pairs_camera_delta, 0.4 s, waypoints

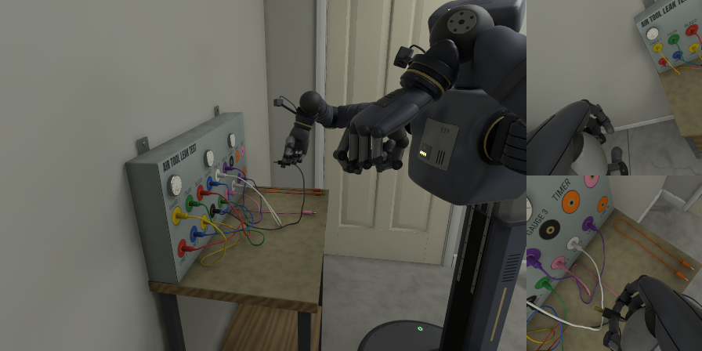R 65 -31 1035, -36 83 -42, -4 44 90, 1, tips 18 35 105, 19 57 107, 7 45 63, -10 43 56, -22 42 51. L 165 0 494, 4 94 35, 99 -9 12, 11, tips 18 -28 106, 17 -66 108, 6 -43 74, -10 -40 66, -22 -39 59. Base. Camera 1369, -5 -94 -35

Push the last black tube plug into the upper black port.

R: position x=-92 y=-4 z=+59 rotation rx=-11.3 ry=+17.4 rz=+7.9 grip=-1 thumb thumb_x=+3 thumb_y=+22 thumb_z=-14 index index_x=+5 index_y=-22 index_z=-16 middle middle_x=+0 middle_y=+1 middle_z=+0 ring ring_x=+0 ring_y=+1 ring_z=-1 little little_x=+1 little_y=-1 little_z=+1 | L: position x=-1 y=+1 z=+0 grip=-1 thumb thumb_x=+0 thumb_y=+0 thumb_z=+0 index index_x=+0 index_y=+1 index_z=+0 middle middle_x=+0 middle_y=+0 middle_z=+0 ring ring_x=+0 ring_y=+0 ring_z=+0 little little_x=+0 little_y=+0 little_z=+0
